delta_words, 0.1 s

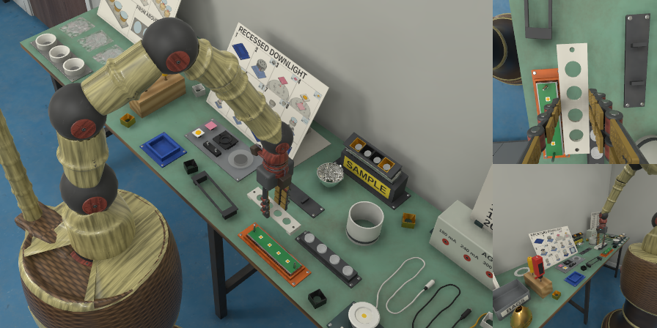R 63 1382 1090, 0 100 2, 76 -1 65, 41. Base. Camera 2287, -1 74 67, 100 1 0

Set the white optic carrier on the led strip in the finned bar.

R right 2 down 3 near 55 tipnear 1 close 5 B500500500
